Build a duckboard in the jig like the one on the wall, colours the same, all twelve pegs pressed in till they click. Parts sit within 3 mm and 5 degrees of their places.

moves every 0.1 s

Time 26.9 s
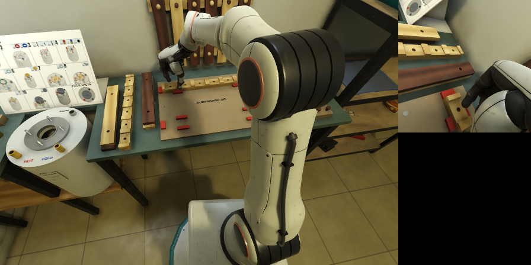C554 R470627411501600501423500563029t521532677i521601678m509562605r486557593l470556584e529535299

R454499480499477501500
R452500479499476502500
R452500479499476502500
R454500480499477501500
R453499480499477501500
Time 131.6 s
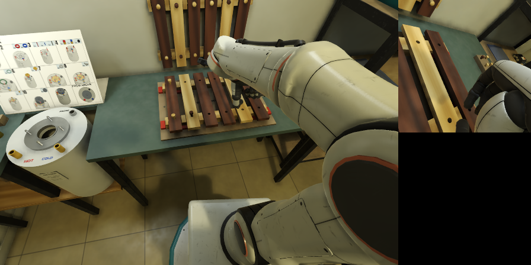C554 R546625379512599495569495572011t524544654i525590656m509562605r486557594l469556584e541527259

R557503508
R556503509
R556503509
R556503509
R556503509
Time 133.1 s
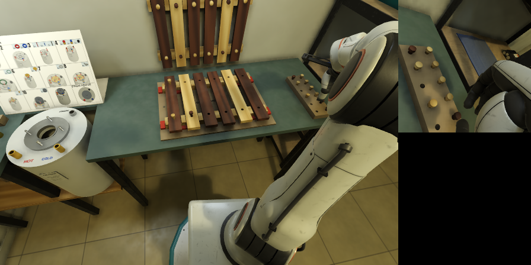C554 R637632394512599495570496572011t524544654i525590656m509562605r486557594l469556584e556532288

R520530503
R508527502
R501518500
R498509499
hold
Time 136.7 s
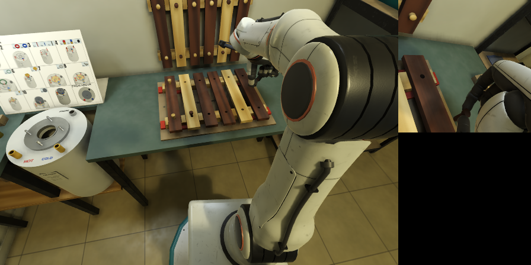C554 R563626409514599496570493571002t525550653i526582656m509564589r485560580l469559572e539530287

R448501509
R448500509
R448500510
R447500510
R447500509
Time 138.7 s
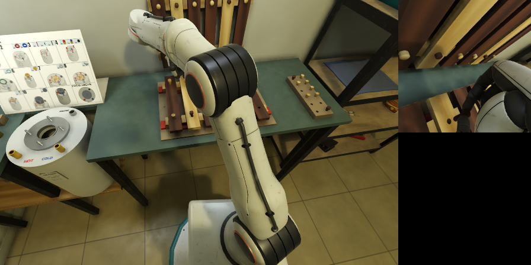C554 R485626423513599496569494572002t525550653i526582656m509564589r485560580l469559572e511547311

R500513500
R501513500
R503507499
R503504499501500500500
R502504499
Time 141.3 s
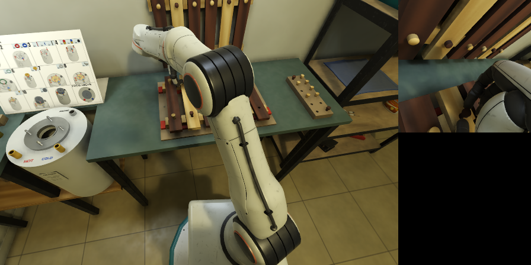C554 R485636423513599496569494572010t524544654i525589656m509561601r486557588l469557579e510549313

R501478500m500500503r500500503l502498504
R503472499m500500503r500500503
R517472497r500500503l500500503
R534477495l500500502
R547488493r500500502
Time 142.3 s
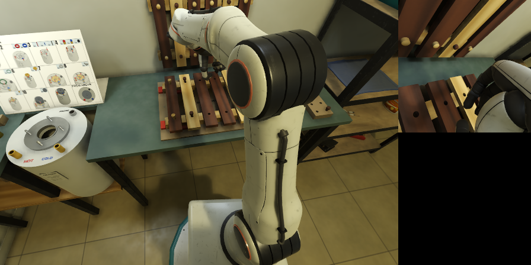C554 R518624419512599496569494572011t524544654i525589657m509561605r486557594l470555584e528536299

R554501491
R554502491
R555502491
R554502491
R554501492
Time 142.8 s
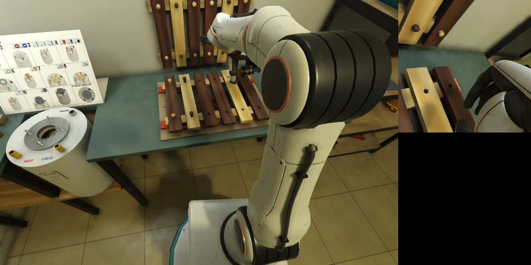C554 R548625415512599496569494572011t524544654i525589657m509561605r486557594l470555584e537532292

R554501492
R553501491
R554502491500500499500
R554502491
R554502492
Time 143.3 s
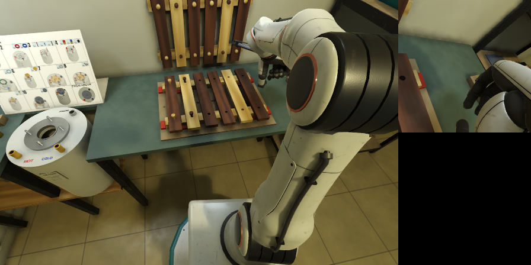C554 R577627411512599496569494572011t524544654i525589657m509561605r486557594l470555584e543531289

R553501492
R553502492
R555502491
R554502491
R554501492
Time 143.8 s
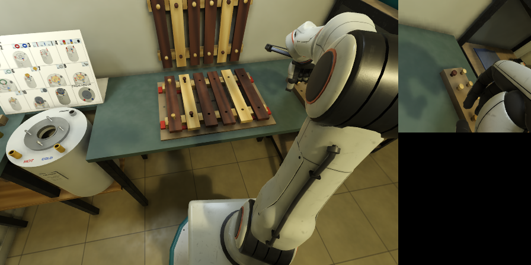C554 R609629407512599496569494572011t524544654i525589657m509561605r486557594l470555584e550532290

R551504492
R541516494
R526528496
R511530498
R502523499
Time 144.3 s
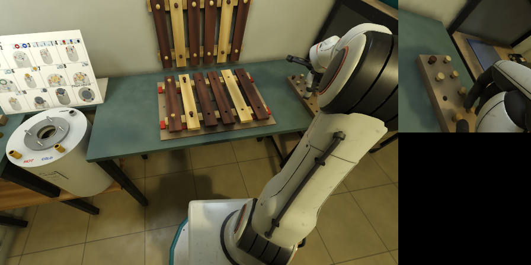C554 R628639404512599496569494572011t524544654i525589657m509561605r486557594l470555584e557535295

R499512499
hold
hold
R499500500500500500500
hold
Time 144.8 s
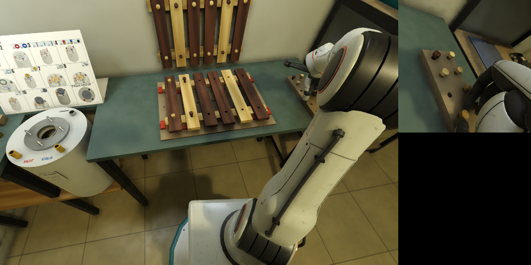C554 R628642404513599496569493572011t524544654i525589657m509561605r486557594l470555584e557535296

R499500499t500505500i500495500
R498500499
Ri500495500
Rt500503500i500495500
Ri501494500
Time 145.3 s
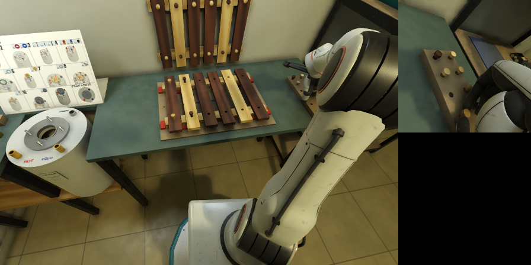C554 R628642404513599496569494572004t524548654i525585657m509561605r486557594l470555584e557535296

Rt500499500i500498499
Rt501501499i501497498m500501499r500500499
Rt501505497i501495496m500500496r500500496l501501497
R500496499t501509496i501492496m500500495l501501496
R500490499m500500495r500500496
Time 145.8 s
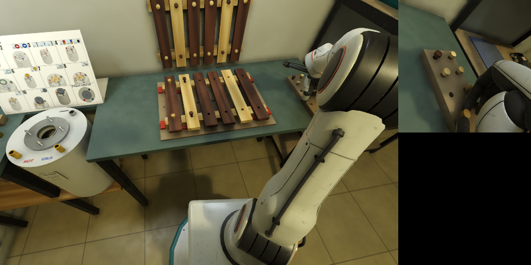C554 R628642404513599496569494572001t525549654i526581656m509562601r486557591l470556582e557535296

R500483499t501508497i501492497m500500495r500500496l501501496
R499476499t501508497m500500496r500500496
R497470499m500500496r500501496l500501497
R493467498m500500496r500501496l500501497
R482473494m500500496r500501496l500501497
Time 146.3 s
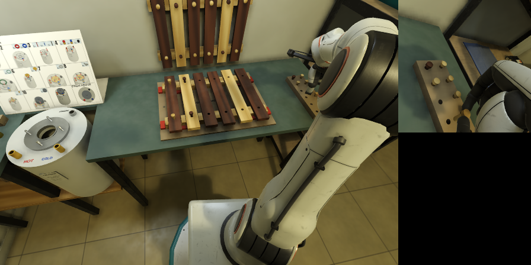C554 R626629404513599496569493572001t524549654i526581656m509562594r486558585l470557577e554533292

R465485490m500500496r500501496l500501497
R453495487
R449499486m500502498r499501498l500501498
R449501486
R449501486m500502498r499502498l500501499
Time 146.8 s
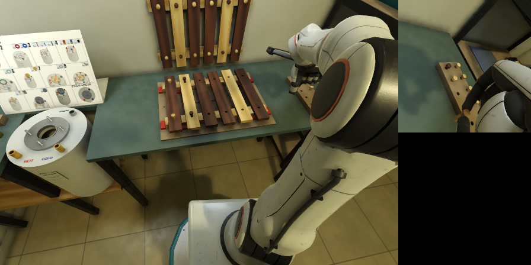C554 R606625398514599497569493572002t524549654i526581656m509563590r486559581l469559573e545529279

R449501485
R448501485
R450501486
R449501486
R449501486
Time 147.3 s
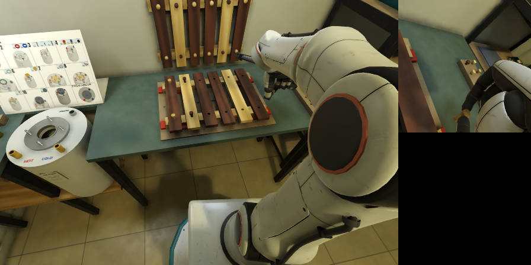C554 R576626390514599497569492572002t524549654i526581656m509564589r486560580l469560572e541527268

R448501486
R448501486
R450501487
R449501486
R449502486
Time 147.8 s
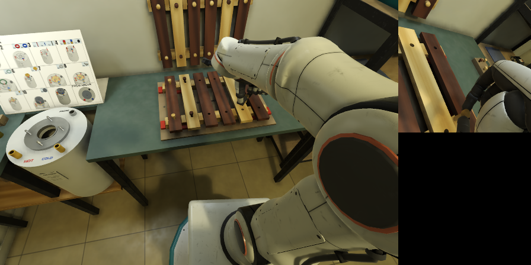C554 R548626382514599497569492572002t524549654i526581656m509564589r486560580l469560572e540527263

R449501486499500501500
R449501487
R451501487
R453501488
R460501489
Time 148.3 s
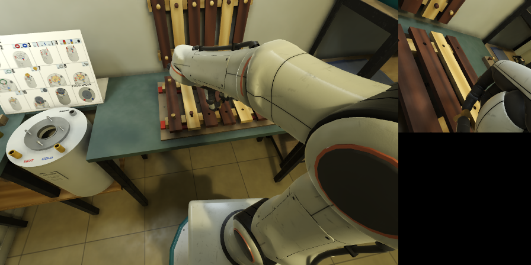C554 R524626376514599497570492571002t524549654i526581656m509564589r486560580l469560572e539527265

R471501492
R483501495
R493500498
R499500500
hold
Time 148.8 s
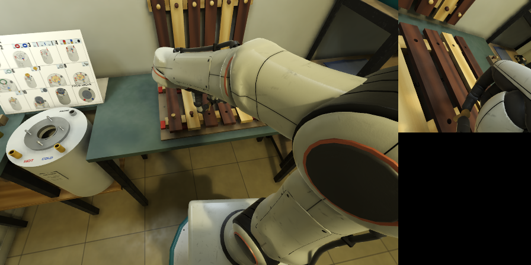C554 R512627373513599496569493572002t524549654i526581656m509564589r486560580l469560572e538527268

hold
R500506500
R500513500
R501513500
R503507500
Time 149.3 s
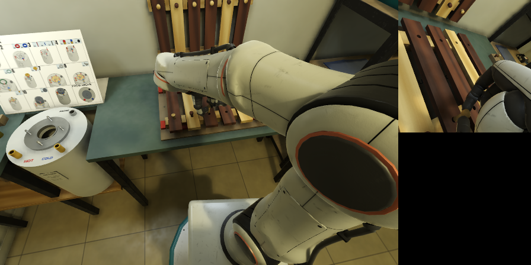C554 R512631373513599496569494572002t524549654i526581656m509564589r486560580l469560572e537527269

R503505500
R502505499
R500506499
R499507499
R500508499
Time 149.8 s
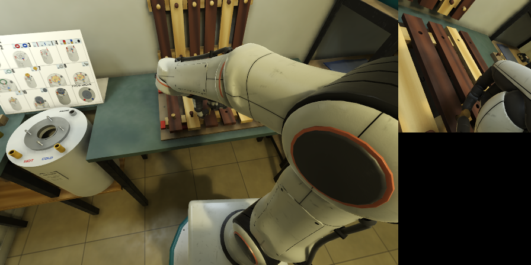C554 R513634373513599496570494572002t524549654i526581656m509564589r486560580l469560572e536527270

R500508499
R501506499
hold
R501502499
hold
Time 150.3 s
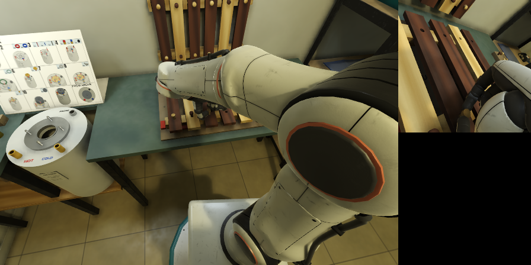C554 R513636373513599496569494572002t524549654i526581656m509564589r486560580l469560572e535527271

Rt501506498i501495498
Rt500502499i500498499
Rt500499500i500501500
Rt500498500i500501500
Rt500498500i500502500
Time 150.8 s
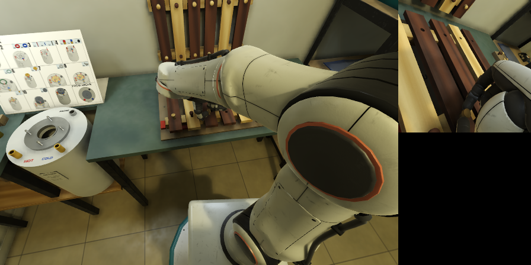C554 R513637373513599496569494572005t524548654i526583656m509564589r486560580l469560572e535527271

Rt500498500i500502500
Rt500495500i499506500m500499503r500499502l500499502
Rt500497500m500499508r501496504l500500504
Rm500499508r500498508l500498505
Rt501500501m500500509r500499506l501497508
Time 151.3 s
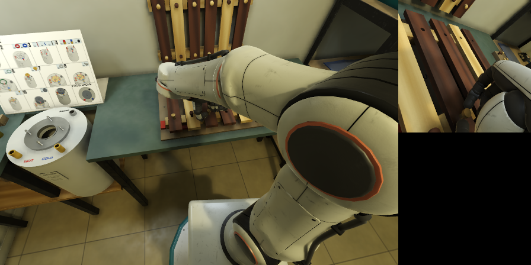C554 R513637373513599496569494572011t524544654i525589656m509563595r486557584l468559576e535527271

R501498500m500500508r500500505
R501494500m500498506r500500503l501499503
R500488499m500499505r500500503l501500502
R500479499r500500503l501500502
R503473501r500500503
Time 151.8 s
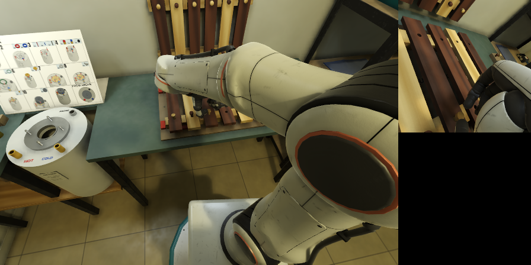C554 R512632373513599496569494572011t525544655i525590656m509561605r486557591l470556583e537527269

R517473508r500500503l500499502
R533478515
R544490519
R549498522
R551503523
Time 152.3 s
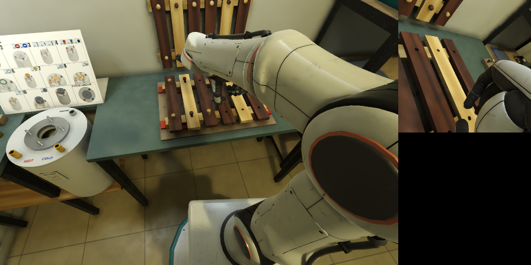C554 R530623381512599495569495572011t525544655i525590656m509562605r486557594l469555585e539527266

R551504523
R552504524
R551503524
R550503523
R551504523
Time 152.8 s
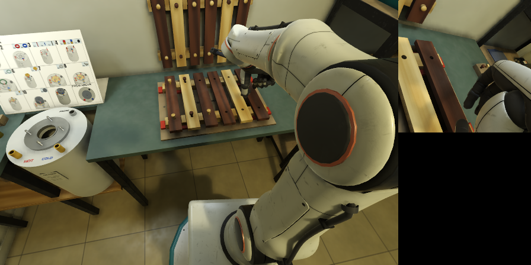C554 R557625394512599495569495572011t525544655i525590656m509562605r486557594l469555585e539528273

R552504524
R552503524501500499500
R551503523
R551503523
R550503523
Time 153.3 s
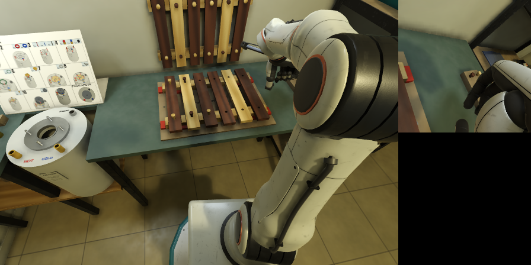C554 R584627407512599495569496572011t525544655i525590656m509562605r486557594l469555585e544530286

R551503524
R551504524
R552504524
R551503524
R548505523
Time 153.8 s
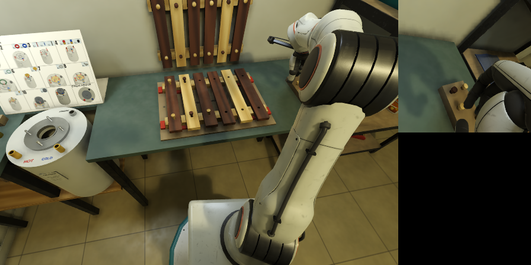C554 R614629422512599495569495572011t525544655i525590656m509562605r486557594l469555585e553537302

R538517518
R526529511
R512530505
R503524501
R498514500
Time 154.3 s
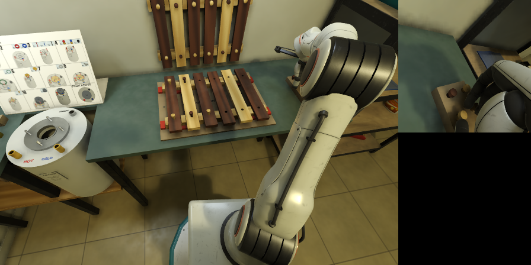C554 R624642426513599495569495572011t525544655i525590656m509562605r486557594l469555585e560544311

hold
hold
R500499499
hold
hold
R499499499
hold
R499499499
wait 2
R499499499t500505500i501495500
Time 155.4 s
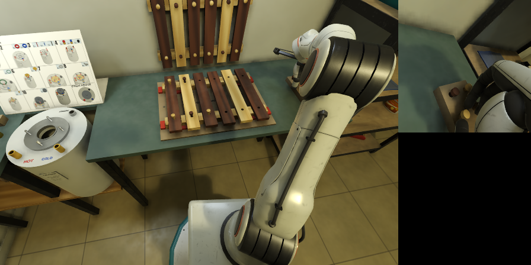C554 R624642426513599496569494572011t525544655i525590656m509562605r486557594l469555585e560544311

R498499498
hold
R499499499t499503500i500495500
hold
Rt500498500i499500500
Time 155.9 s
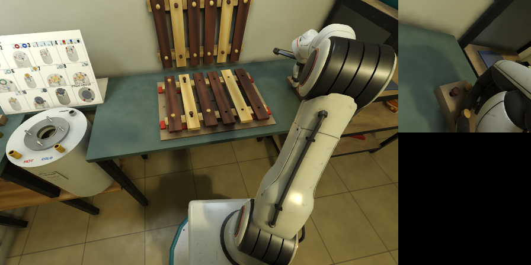C554 R623642426513599496569494572002t524549655i525583657m509562605r486557594l469555585e560544311

Rt501501498i501498498m500500499r500500499l501501499
R500498499t501505497i501495497m500500496r500500496l501501496
R500493499t501508496i502492496m500499495
R500487499i501493497m500500495r500500496l501501496
R500479499t501508497i501492497m500500495r500500496l501501496
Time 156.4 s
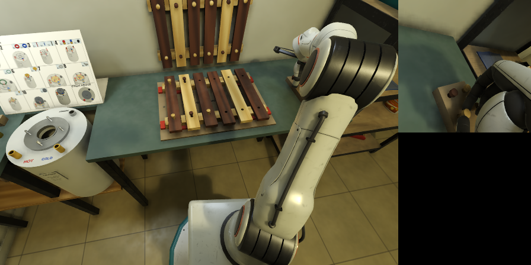C554 R623640426513599496569494572001t525550653i526582655m509561600r486557590l470556581e559543310

R499473499m500500496r500500496
R495468500m500500496r500501496l500501497
R488469500m500500496r500501496l500501497
R472479500m500500496r500501496l500501497
R455490500m500500496r499501496l500501497
